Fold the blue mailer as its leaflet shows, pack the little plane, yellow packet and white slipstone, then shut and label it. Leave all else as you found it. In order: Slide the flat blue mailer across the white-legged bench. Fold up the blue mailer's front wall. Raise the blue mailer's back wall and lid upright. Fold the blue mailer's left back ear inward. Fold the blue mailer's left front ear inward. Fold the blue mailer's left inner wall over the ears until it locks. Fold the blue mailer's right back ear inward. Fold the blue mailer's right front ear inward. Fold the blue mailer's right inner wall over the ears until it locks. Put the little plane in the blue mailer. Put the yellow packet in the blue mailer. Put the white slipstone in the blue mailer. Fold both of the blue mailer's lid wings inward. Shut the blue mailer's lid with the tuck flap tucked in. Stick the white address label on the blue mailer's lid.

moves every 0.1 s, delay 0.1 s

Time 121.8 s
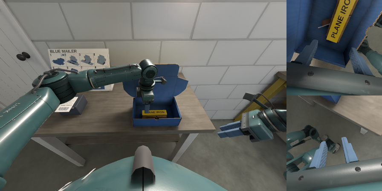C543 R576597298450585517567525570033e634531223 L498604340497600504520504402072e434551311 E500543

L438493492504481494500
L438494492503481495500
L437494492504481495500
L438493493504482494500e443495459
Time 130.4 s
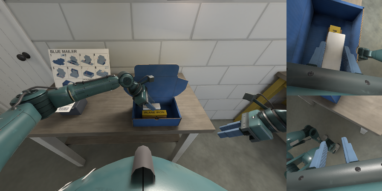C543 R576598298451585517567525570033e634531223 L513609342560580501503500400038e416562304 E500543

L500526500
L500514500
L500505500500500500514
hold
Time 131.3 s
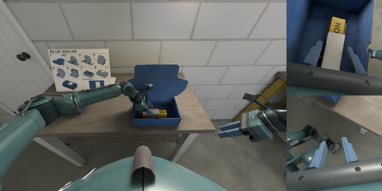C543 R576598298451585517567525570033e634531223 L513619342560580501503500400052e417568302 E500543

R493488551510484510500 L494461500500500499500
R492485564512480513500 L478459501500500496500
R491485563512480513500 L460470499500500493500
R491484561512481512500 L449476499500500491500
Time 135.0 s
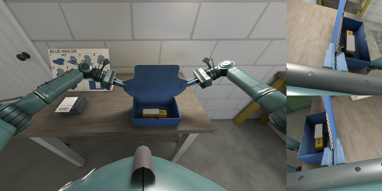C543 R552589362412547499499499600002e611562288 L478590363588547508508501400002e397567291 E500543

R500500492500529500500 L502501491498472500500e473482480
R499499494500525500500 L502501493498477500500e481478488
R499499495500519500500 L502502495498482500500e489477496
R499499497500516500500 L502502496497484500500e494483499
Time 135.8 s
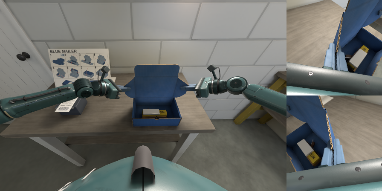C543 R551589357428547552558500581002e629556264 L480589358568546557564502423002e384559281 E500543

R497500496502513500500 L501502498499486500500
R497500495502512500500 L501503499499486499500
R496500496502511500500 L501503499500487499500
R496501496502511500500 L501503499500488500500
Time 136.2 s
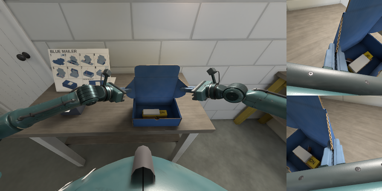C543 R550589356440546566573499568002e630553262 L482589356556544570577503436002e387570279 E500543

R496502497502510501500 L501503499500488500500
R495502497502511501500e496521498 L501503499500487499500
R494503496502516500500e492533499 L503504498501483498500
R493504494503522501500 L505504497502477498500
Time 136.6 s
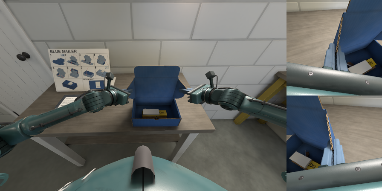C543 R549589354452543576584498554002e629558260 L483590355543542580587504451002e391578280 E500543

R493505494505524502500 L506505497503475497500
R493505494506523502500 L505505496504476496500
R493507493508520503500 L504506495506478496500e538525502
R494508492510519503500 L504507494508480496500e535522499
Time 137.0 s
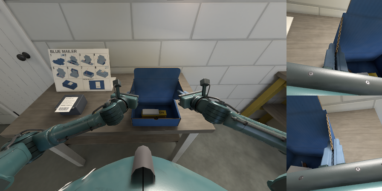C543 R546589351480535592597497523002e622577262 L485590352515534593598504482002e407591282 E500543

R495510491512516504500 L503509493511483495500e528520494
R497511490514512504500 L502510492513486495500e521518490
R499512490515506502500 L500511491514493497500e508512489
R501513491514501500500 L499511492514498499500
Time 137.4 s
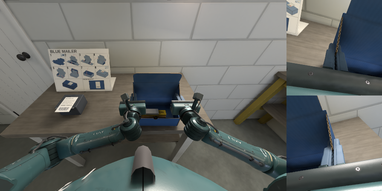C543 R544592347500515599600502499002e611593260 L487593349493515599600499507002e419600280 E500543

R501513492513498499500 L498511492512502501500
R502512493510497499500e504499489 L498509494510503501500
R501509496505498499500 L498506497505502501500
R501506498 L499503499
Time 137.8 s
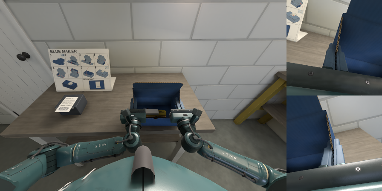C543 R544595344499494600600501501002e611595253 L487597345495494600600499505002e417602276 E500543

hold
hold
R500500500500500500500
hold
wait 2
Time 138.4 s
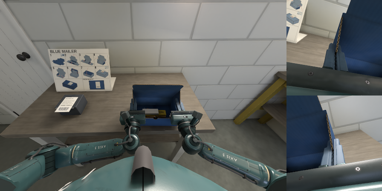C543 R544595344498492600600500502002e611595253 L487597345496492600600500504002e416602275 E500543

R500500500500500500518
hold
hold
hold
R500501500
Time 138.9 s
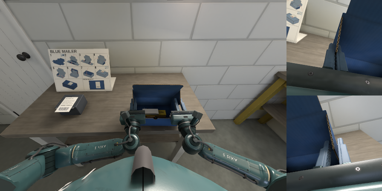C543 R544595344498492600600500502020e612595253 L487597345496492600600500504002e416602275 E500543

R501503488499500501500
R502506470499500501524
R509502468494495499500
R517495479487488497500
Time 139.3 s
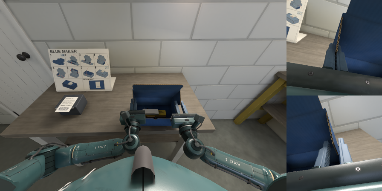C543 R545596338498493600600501502020e613594249 L487597345496492600600500504002e416602275 E500543

R524488494481482495500
R525486503479480494523
R520485506481482493500
R513488506485487493500
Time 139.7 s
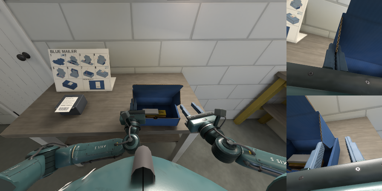C543 R555592333473521594596497529057e633558244 L487597345496492600600500504002e416602275 E500543

R509489506488489493500
R509490506489490493500
R507489506490492492500
R503488507491493490500
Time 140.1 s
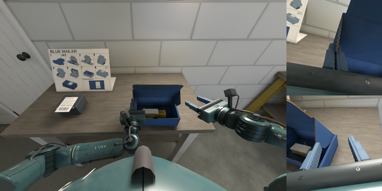C543 R559588336462541583589493545061e635547243 L487597345496492600600500504002e416602275 E500543

R500490507491493490500
R500491507491492490500
R499488509490491486500
R496482512487488480500
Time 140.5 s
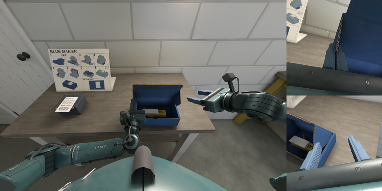C543 R559584338460555574583487554061e635548245 L487597345496492600600500504002e416602275 E500543

R494479513485485476500
R493479513485484475500e476509564
R493480513485485475500
R493479514485485474500
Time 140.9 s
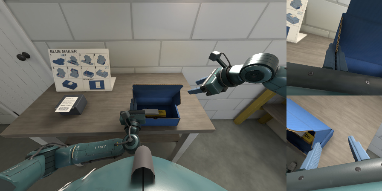C543 R557576344469579554564475573061e628554266 L487597345496492600600500504002e416602275 E500543

R488481513485484475500
R481483513485483476500
R471488510487483481500e457468544
R462495507489484487500e463463532 Le500501500
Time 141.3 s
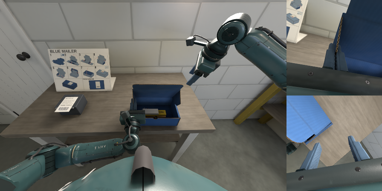C543 R552567349491595530534475590061e611548292 L487597345496492600600500504002e416602275 E500543

R459501504492487493500e468469522
R456503504493488497500e466481520
R456505503494488498500
R456505503494488498500
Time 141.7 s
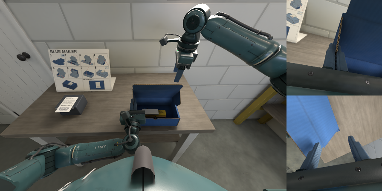C543 R536566351499599515511485598061e595536303 L487597345496492600600500504002e416602275 E500543

R467504502495491499500
R485502501
R498501500
hold
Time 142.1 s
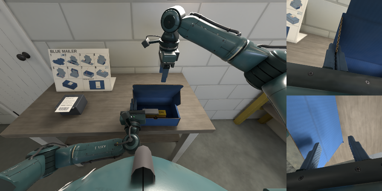C543 R522568352500600508499492600061e583535309 L487597345496492600600500504002e416602275 E500543

hold
R500501493e505495498
R500502481e513490494
R500507475
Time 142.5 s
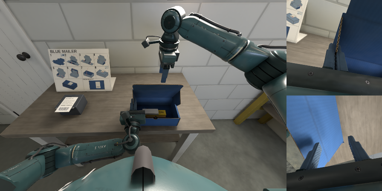C543 R522568351500600509499491600061e584534308 L487597345496492600600500504002e416602275 E500543

R500514475
R500521480
R500528486499499500496
R501533496501499499500 L499501502
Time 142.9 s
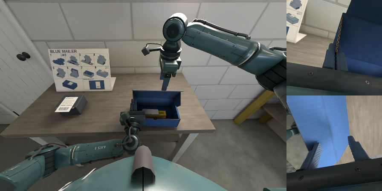C543 R522572341499600509499491600060e590535306 L487597344496491600600499503002e416602275 E500543

R501535506503500499490
R501530510504500499500
R500520510505500500488
R500512508
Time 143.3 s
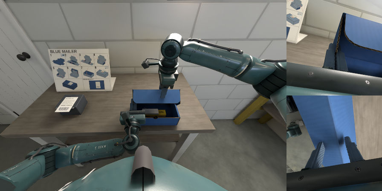C543 R523584341500599512499488599046e591541306 L487597345496492600600500504002e416602276 E500543

R500509507500500500491
R500509507501500500500
R500509506505500500500
R501507505506500500500
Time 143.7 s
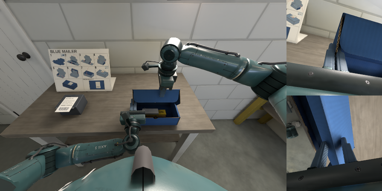C543 R522586344500599515498485599031e591542306 L487597345495491600600500505002e416602276 E500543

hold
R501504503501501500500
hold
hold
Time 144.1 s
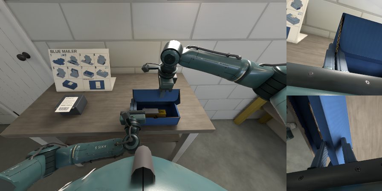C543 R522587344499598521498479598030e592543305 L487597345495492600600500505002e416602276 E500543

R501504502 L500502500499501499513
R501506504501499500500
R501507506 L500501499
R501506505
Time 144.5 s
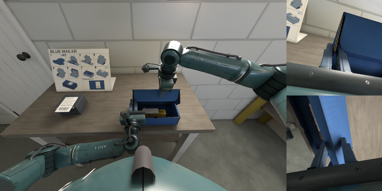C543 R523587345499598521498479598031e592543305 L487598345496492600600500504014e416602275 E500543

L500499499
hold
R500500501500500500500 L500500501500500500500
hold
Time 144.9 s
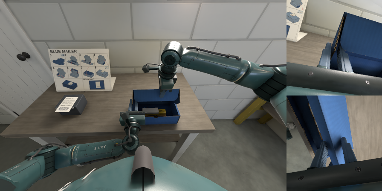C543 R523588345499598521497478598031e592543305 L487598344496493600600500504015e416602275 E500543

hold
R500501500
hold
L500501493
L500503474
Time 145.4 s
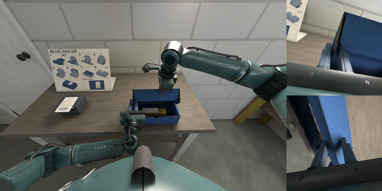C543 R523588345499598522497478598031e592543305 L487598344496493600600500504015e416602275 E500543

L494502461500500500513
L479498463e477499482
R500502499 L464494473500500501500e463489484
R500504497499499499500 L454493484500500503500e454479484
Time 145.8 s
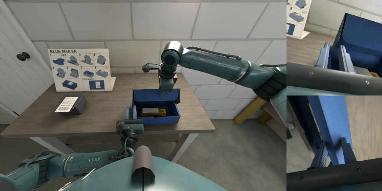C543 R523588345499598522497478598031e592543305 L483598331496493600600500504026e411603269 E500543

R500506495500498499500 L449493495498501508500e447468484
R500508493504498500500 L445496509495503517500e442453487
R500511491509500501500 L444498520494505525500e444442487
R500513490513500500500 L443499526493505529500e451438484
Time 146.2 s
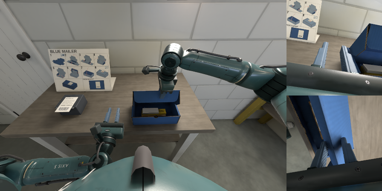C543 R523589344499597524495476597031e594544304 L463596329499497600599513501028e390590262 E500543

R500514490514500500500 L443500526492505529500e460439479
R500515491513500501500 L444501526492505529500e470445477
R501515492513500501500 L443501523492505529500e477449474
R501516493514500500500 L442500514492505530500
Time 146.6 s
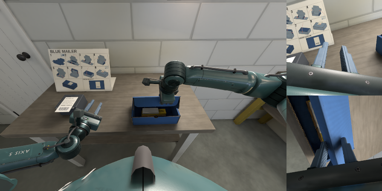C543 R523594339498589545496455589031e599548301 L435595341506511599582557489028e370559251 E500543

R501516493512500500503 L444499499492505530500
R500515492508500500500 L446499483491506531500
R500514493505500500505 L448499470491506530500
R500512494503500500500 L449499465492505529500
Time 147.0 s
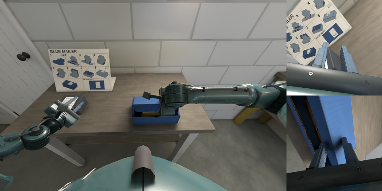C543 R523600336498582558496442582035e600551300 L414595339506525597553581476028e366545239 E500543

R500510495500500500500 L450500464493505529500
R500506496492500500500 L450499464493505529500
R500503495485500500511 L457499469493504525500
R500502495483500500500 L477500484496502513500
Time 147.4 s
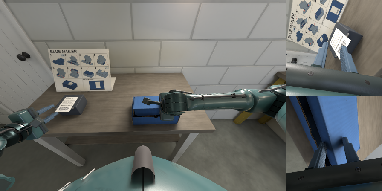C543 R523604334498583556496444582037e600553300 L392594324499537593513592463028e369525221 E500543

R500503494483500500516 L493501496
R500503491483500499500
R500505490485500499510
R500509492491500500500
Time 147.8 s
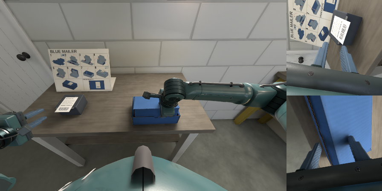C543 R523604331499594534496465594062e599552301 L386594319497541591501591459028e371520218 E500543

R501512494495500500500
R501512495
R501513496
R500513497 L500500500
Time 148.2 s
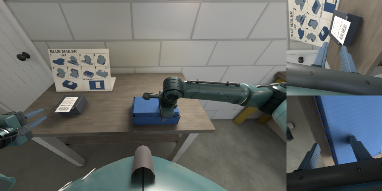C543 R523608328499597526496474596067e598554301 L387594320497541591502591460028e371521218 E500543

R500512499
R500511500e500502500
R500510500
R500508500
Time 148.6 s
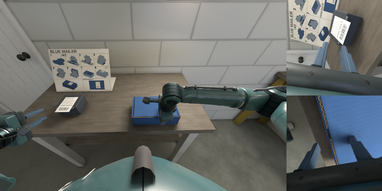C543 R523613328499597526496474596067e598555300 L386594320497541591502591460028e371520218 E500543

R500507500
R500507500
hold
hold
